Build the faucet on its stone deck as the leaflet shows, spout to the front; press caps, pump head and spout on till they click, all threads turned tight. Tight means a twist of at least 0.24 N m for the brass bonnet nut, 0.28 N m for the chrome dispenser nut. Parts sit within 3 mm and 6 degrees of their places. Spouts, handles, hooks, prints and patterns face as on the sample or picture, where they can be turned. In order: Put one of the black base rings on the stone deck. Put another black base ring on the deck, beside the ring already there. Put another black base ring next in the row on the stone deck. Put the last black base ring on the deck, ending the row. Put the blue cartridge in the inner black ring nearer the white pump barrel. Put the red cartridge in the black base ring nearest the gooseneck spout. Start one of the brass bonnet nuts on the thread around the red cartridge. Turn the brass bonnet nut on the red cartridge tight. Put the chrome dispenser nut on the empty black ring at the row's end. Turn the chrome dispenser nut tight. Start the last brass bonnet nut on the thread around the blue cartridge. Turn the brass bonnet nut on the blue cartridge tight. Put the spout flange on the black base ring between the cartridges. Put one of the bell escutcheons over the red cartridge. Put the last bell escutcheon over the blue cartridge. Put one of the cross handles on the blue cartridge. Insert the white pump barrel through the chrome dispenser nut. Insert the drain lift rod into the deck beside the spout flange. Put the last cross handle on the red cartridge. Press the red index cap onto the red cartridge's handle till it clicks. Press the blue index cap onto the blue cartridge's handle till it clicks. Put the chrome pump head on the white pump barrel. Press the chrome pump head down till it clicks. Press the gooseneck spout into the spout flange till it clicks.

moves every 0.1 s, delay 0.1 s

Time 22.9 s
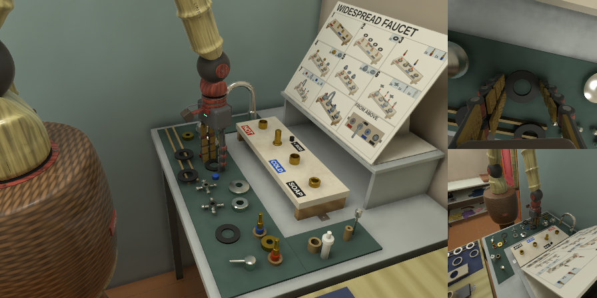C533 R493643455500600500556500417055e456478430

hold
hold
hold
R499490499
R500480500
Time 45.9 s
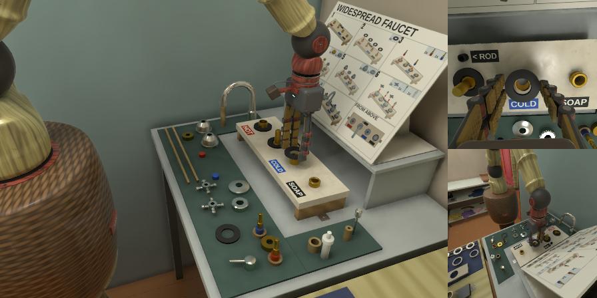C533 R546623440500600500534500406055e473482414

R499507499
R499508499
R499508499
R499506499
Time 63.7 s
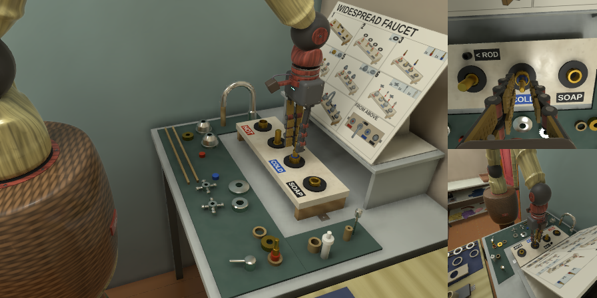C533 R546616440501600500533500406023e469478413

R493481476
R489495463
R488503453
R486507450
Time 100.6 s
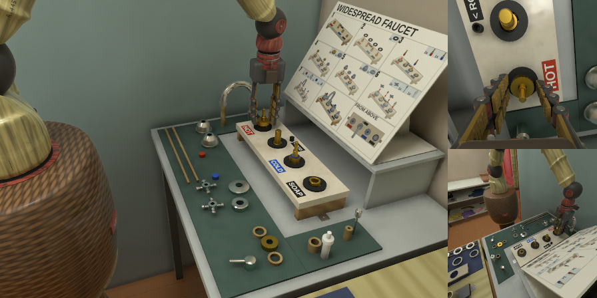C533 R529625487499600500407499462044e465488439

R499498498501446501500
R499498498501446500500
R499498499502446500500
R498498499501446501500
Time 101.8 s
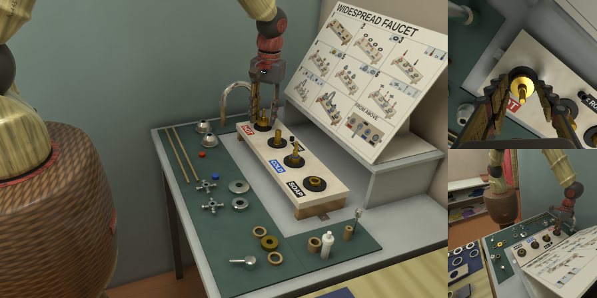C533 R529625487498600498595501469044e465489440

R499498499502446500500
R499498499502446500500
R499498499501446500500
R499498499501446500500
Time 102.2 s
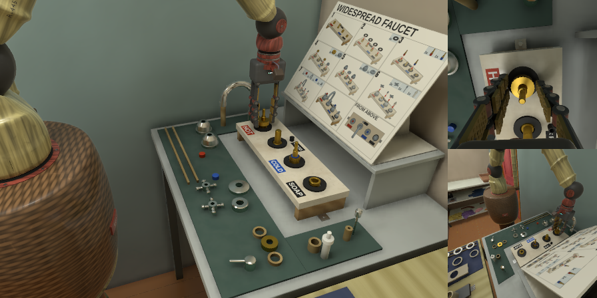C533 R529625487499600499588502547044e465488440

R499498499501446500500
R499498499501446500500
R499498499501446500500
R499498499501447501487
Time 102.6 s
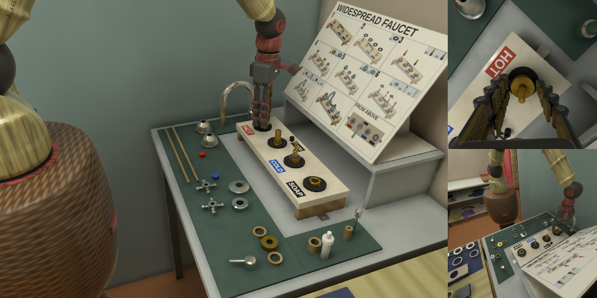C533 R529625487500600499527501596044e464488439

R499497499501455501500
R499498499501465500500
R499498499501480500500
hold
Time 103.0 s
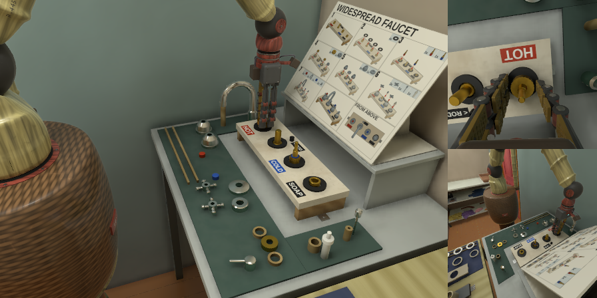C533 R529625487499600500467500594044e464488439

hold
Re504501504
hold
hold
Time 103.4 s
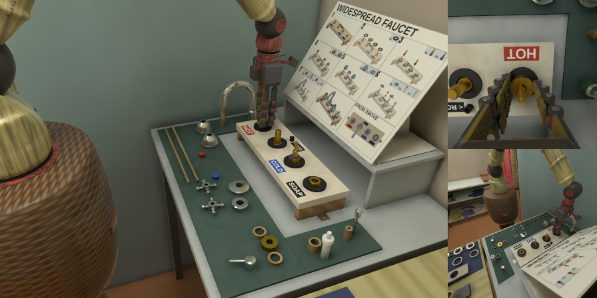C533 R529625487499600500465500594035e465487439

R499498499500514499494
R499498499499529499500
R499498499499541500500
R499498499499549500500
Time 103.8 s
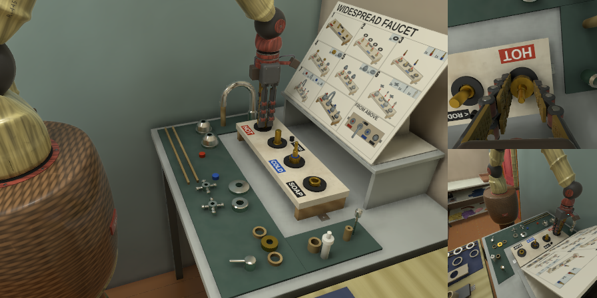C533 R529625487500600500492500600034e465487439

R499498498498553500500
R499498498498554500500
R499498498498554500500
R499498498498554500500
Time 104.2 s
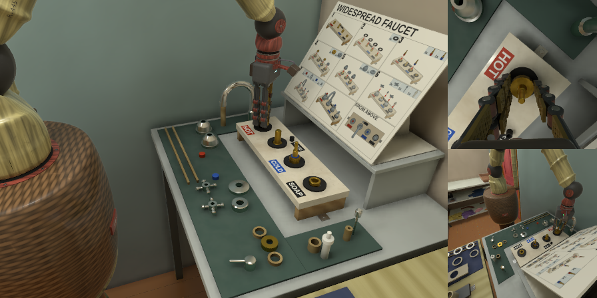C533 R529625487500600500566500576034e465487439

R499498498498554501500
R499498498499555501500
R499498499500495500500
hold
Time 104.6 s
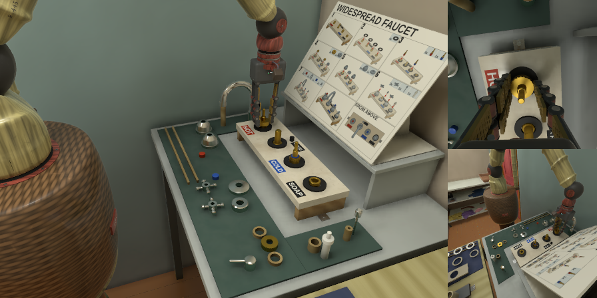C533 R530625487499600499599501514035e465488439

hold
R499498499500498500500
hold
R499498498500499500490
hold
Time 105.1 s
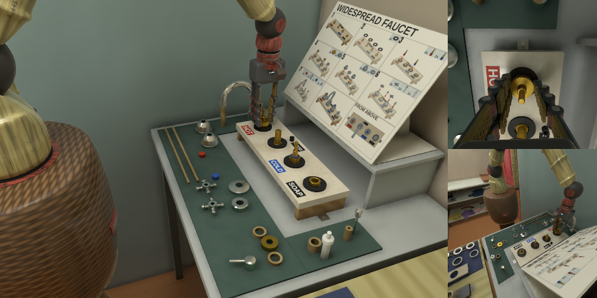C533 R530625487499600499592501538034e465488440

hold
hold
R499498499500500500500
R499498499500505500500
R499498499500510500500
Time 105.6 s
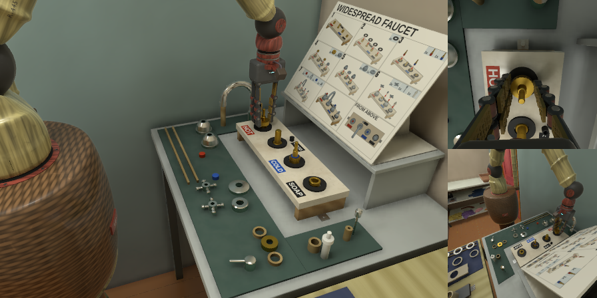C533 R530625487499600499593501537034e465488440

R499498498500510500500
hold
hold
R499498499500502500518
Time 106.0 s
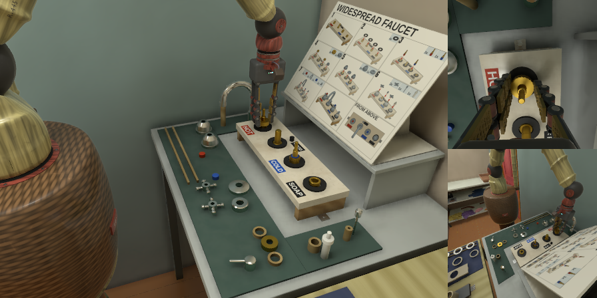C533 R530625487499600499595501530034e465488440

hold
hold
hold
hold
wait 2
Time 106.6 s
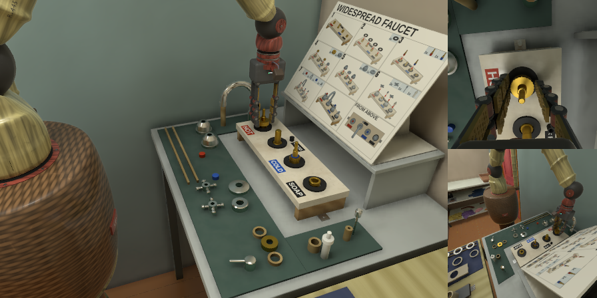C533 R530625487499600499596501529049e465488440

hold
hold
hold
R499488499
R499477499
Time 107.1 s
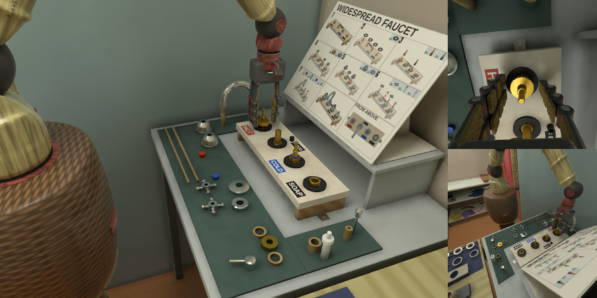C533 R530624487499600499596501528052e464487439

R499465499
R498461497500501500497
R497467489500503500500
R494479479500507500500
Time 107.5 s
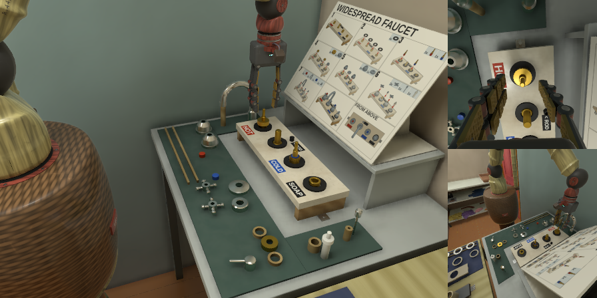C533 R529611486500600500596500527052e461481437

R492492471500513500500
R491500466500517500500
R491505467499518500500
R492506469499519500500
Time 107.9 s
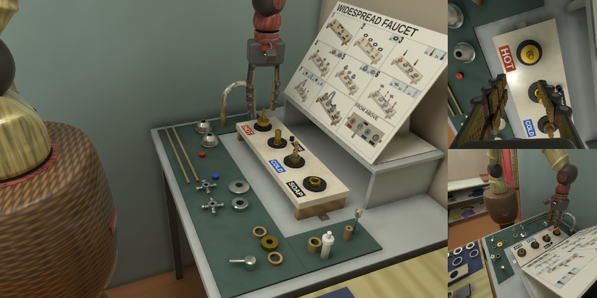C533 R526609472500600500600500504049e457473428

R491507472500519500500
R492506473500519500500
R492506473499518500500
R493506475499518500500
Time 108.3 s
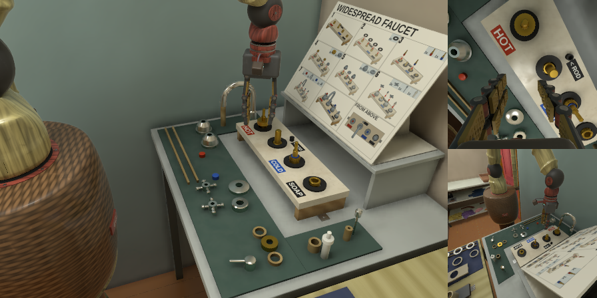C533 R522613461500600500597500476049e456471423

R493507476500519500500
R493507476500519500500
R493507475500519500500
R493507476500519500500
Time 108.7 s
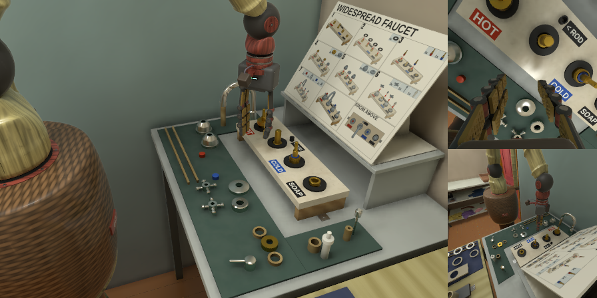C533 R520616452500600500588500452049e456470420

R493508477499518500500
R493507477499518500500
R493507476500519500500
R493507476500519499500
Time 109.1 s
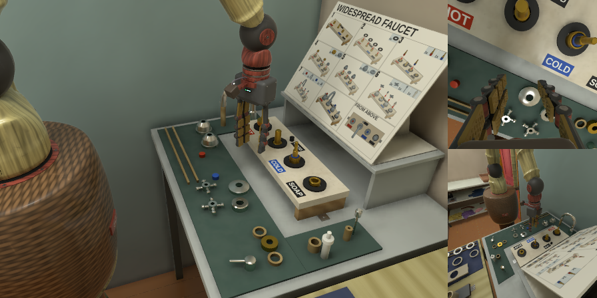C533 R517621441500600500568500427049e456470414

R492508475499518499500
R493508475499518500500
R493509474500519500500
R492509473500519500500
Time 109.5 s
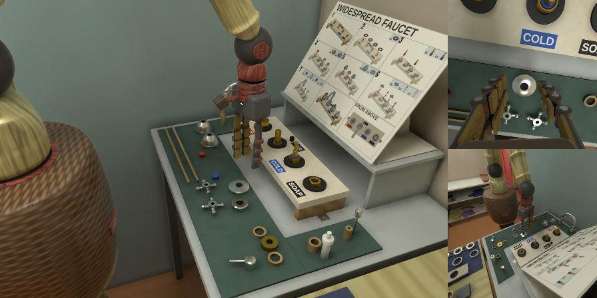C533 R514625430500600500545500411049e457470410

R492509472500519500500
R491510471499518500500
R491511468499518500500
R491512468499517500500
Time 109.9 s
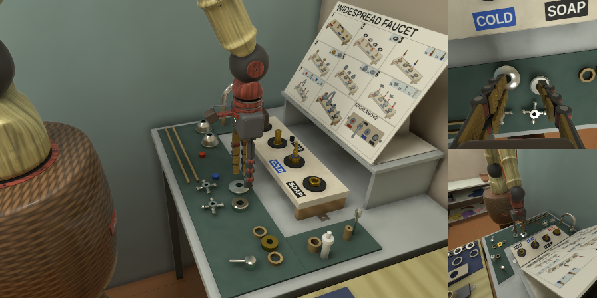C533 R511630418499600499519500402049e458471404

R493514476500511499500
R495514487500505500500
R498508495
hold
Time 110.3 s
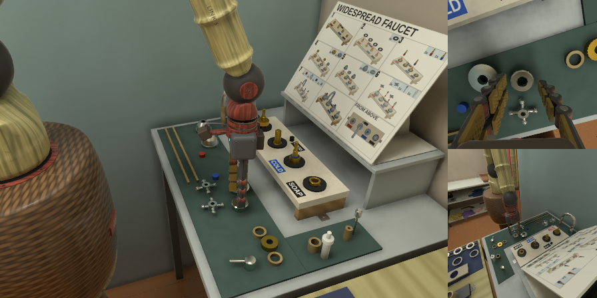C533 R509636411499600500508500400049e461474401

hold
hold
R499505499500500499500
R499510499501500498500
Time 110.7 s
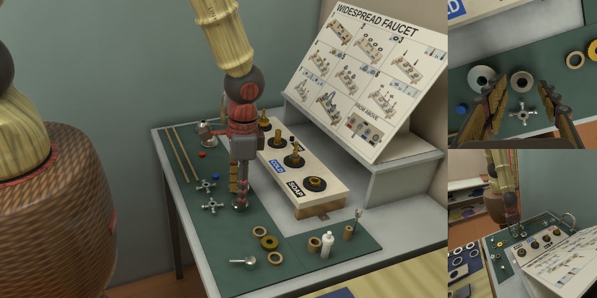C533 R509637411500600499508499400049e462475401

R499511499
R499508499500500499486
R499504499
R499501499
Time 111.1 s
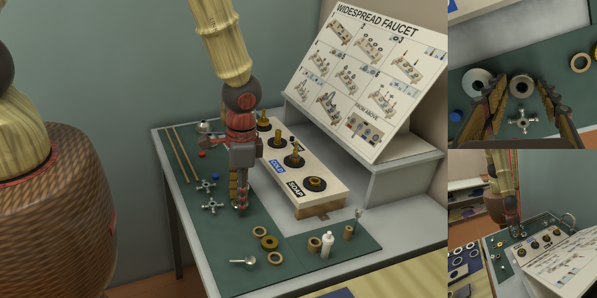C533 R509641411501600500508500400049e463477402

hold
R499499499
hold
hold
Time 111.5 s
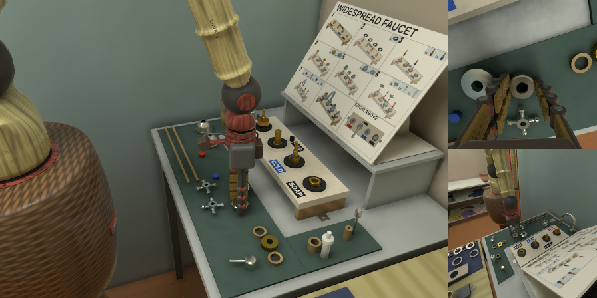C533 R509641411501600500508500400039e464478402

hold
R499499499500499500494
hold
hold
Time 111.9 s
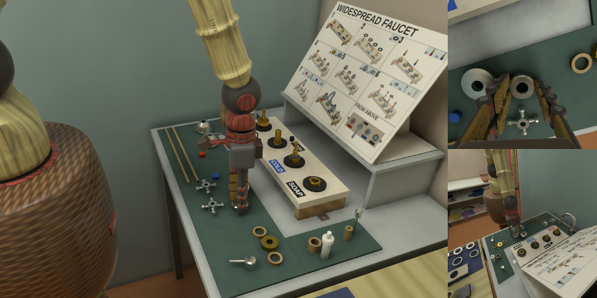C533 R509641411501600500508500400039e464478402

R501490499
R503481500
R510475501501494500500
R514477501501487501500
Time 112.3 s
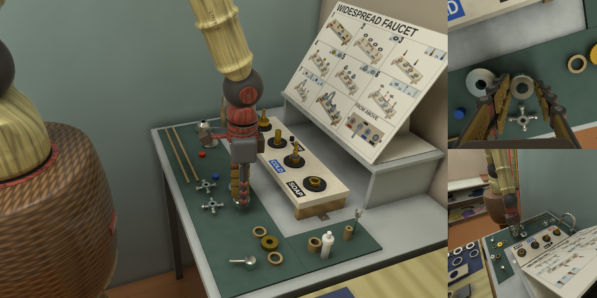C533 R510637411501600500510500400039e462475401

R518481501500483501500
R518485501500482500500
R517487502500482500500
R515487501500482499500
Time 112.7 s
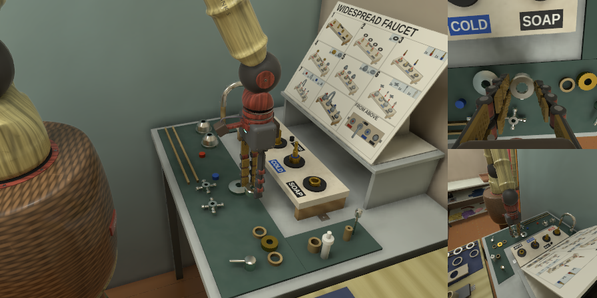C533 R519629412500600500537500407039e461472401

R514487501500482499500
R514488501501482500500
R514489501500482500500
R515491501500482500500
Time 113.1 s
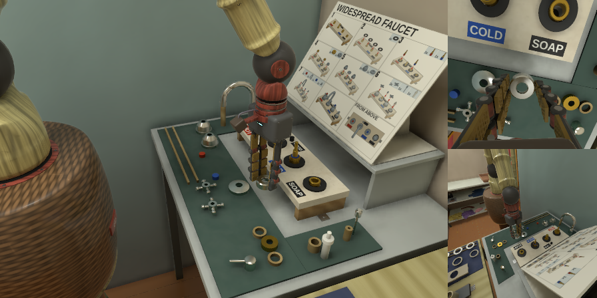C533 R525624413501600500561500421039e462472400

R515492501500482500500
R515492501500483500500
R515492501500483500500
R515493501501482500500
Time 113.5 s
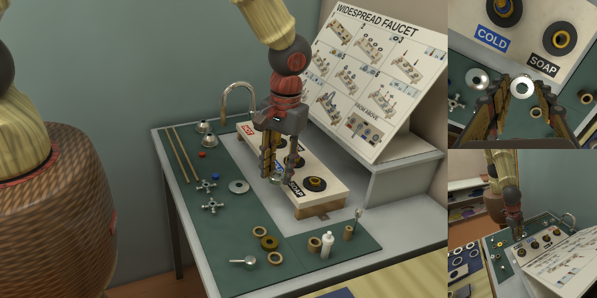C533 R532622414500600500580500440039e464473401

R516494501501482499500
R516494501500482499500
R516495501500482500500
R518495501500482500500
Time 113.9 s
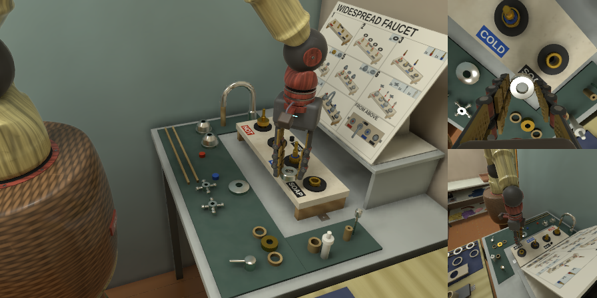C533 R540620415500600501593501464039e468475401

R519495501500482500500
R520496502500482500500
R522498502500482499500
R523500502501484499500
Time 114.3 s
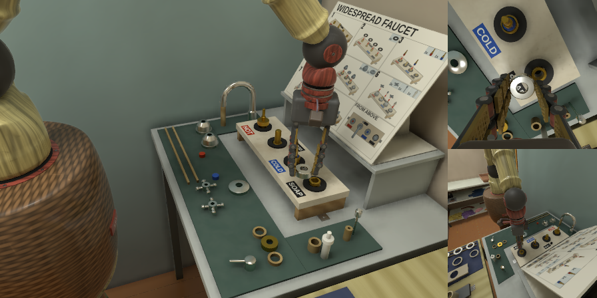C533 R549619416499600500600501491039e472479402

R517505501501489499500
R509509500500495500500
R503506499
R500500499500500499500
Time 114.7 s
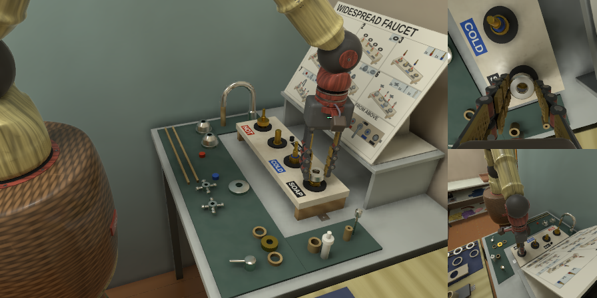C533 R554622416499600500600501502039e476483402

R498497499
hold
hold
hold
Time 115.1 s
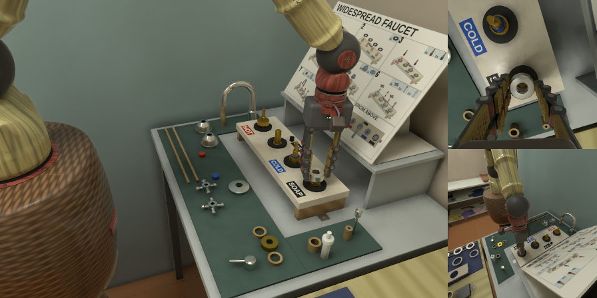C533 R554622416500600500600500501039e476483402

R500502500501500500500
R500504499
R499505499501500499500
R499504499
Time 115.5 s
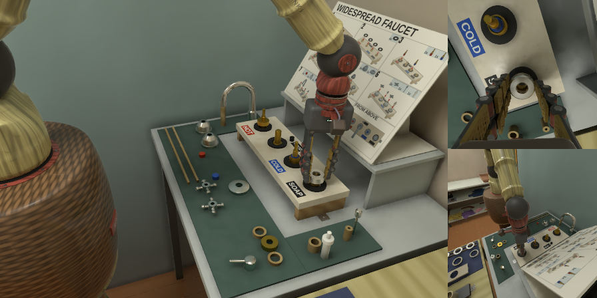C533 R555624416500600501600500501039e477485402

R498503499
R499502499
R499501499
hold
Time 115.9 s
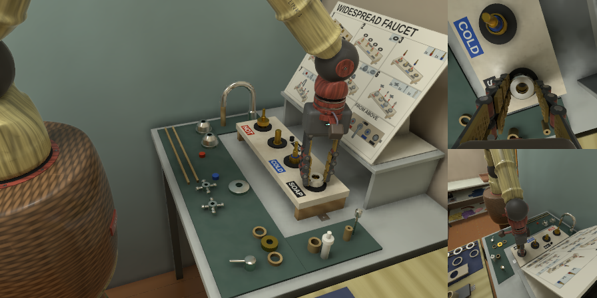C533 R554626416501600501600499502039e477485402

hold
R500499499500513500500
R500499499500527501500
R500499499500539501500
R500499499500547501500
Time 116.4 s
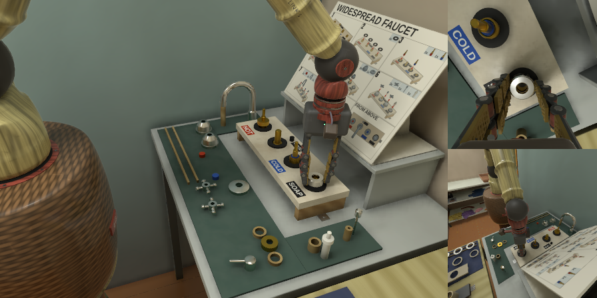C533 R554626416500600501597500475039e477485402

R500499500500551501500
R500499500500552501500
R500499500500552501500
R500499500501552500500
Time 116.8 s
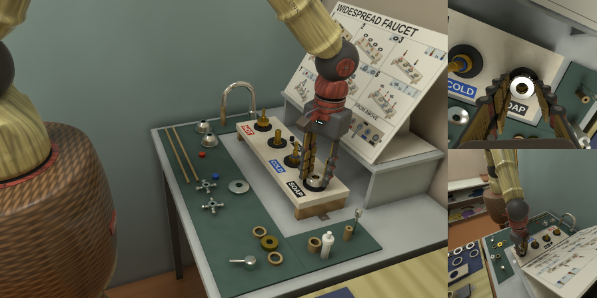C533 R554626416500600500554500416039e478486402

R500499500501552500500
R500499500500552500500
R500499500500553500500
R500499500500553500500
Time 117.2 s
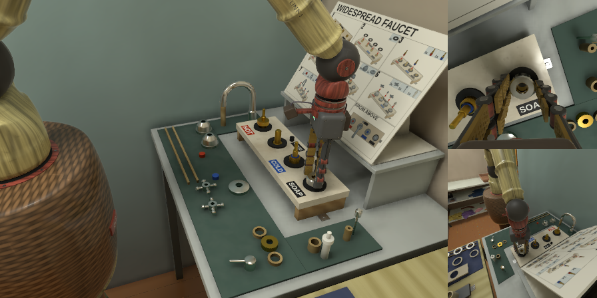C533 R554626416500600501480501402039e478486402

R500499500500552500500
R500499500500552500500
R500499500500552501500
R500499500500552501500
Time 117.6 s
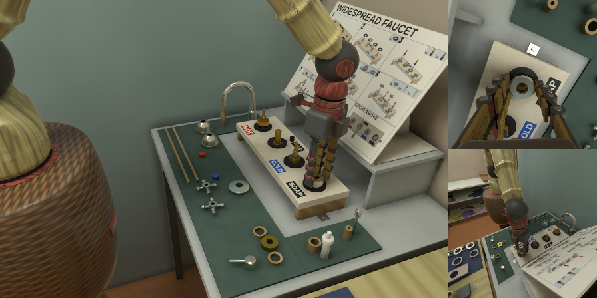C533 R554626416500600501417501444039e478486402

R500499500500552501500
R500499500500552501500
R500499500500552501500
R500499500500552501500
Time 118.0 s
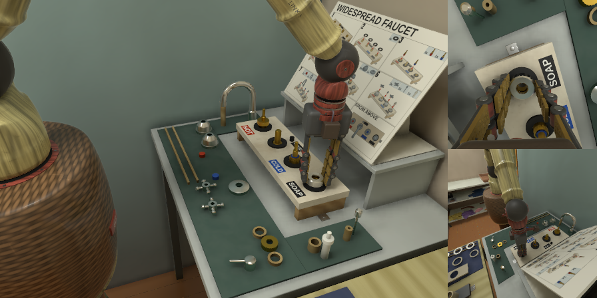C533 R554626416500600502401500517039e478486402

R500499500500552501500
R500499500500551501510
R500499500500544501509
R500499500501534501500
